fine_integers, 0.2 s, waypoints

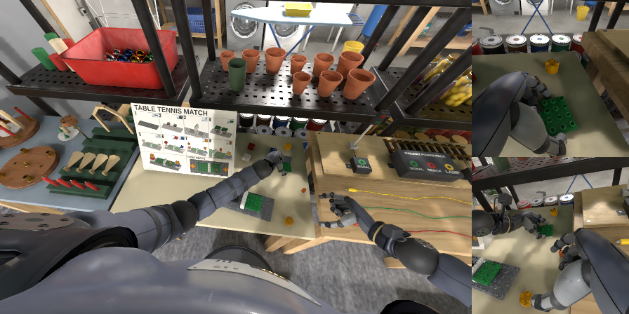R 351 -227 893, 3 74 -67, 100 -4 0, 52, tips 15 1 124, 15 93 125, 6 43 74, -10 40 66, -21 39 60. L 577 -115 772, 14 -63 -76, -98 -22 -1, 45, tips 15 -7 120, 16 -90 125, 6 -44 75, -10 -40 66, -21 -39 60. Camera 120 15 1455, 55 12 -83, 22 -98 0
35054,-22703,89325,-17629,-16955,-7813,5202,1545,95,12420,1547,9257,12508,598,4337,7385,-971,4023,6574,-2105,3874,5978,57720,-11500,77223,20325,-16322,7493,4498,1527,-678,12028,1574,-8975,12498,620,-4376,7479,-982,-4008,6585,-2135,-3916,5993

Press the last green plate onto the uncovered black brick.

35066,-22695,89310,-17625,-16955,-7809,5251,1531,105,12421,1581,9268,12513,600,4337,7396,-976,4013,6568,-2080,3871,5980,57764,-11905,76295,20276,-16208,7443,3280,1580,-1547,10739,1531,-8114,11119,620,-4377,7489,-992,-4064,6492,-2098,-3986,5954
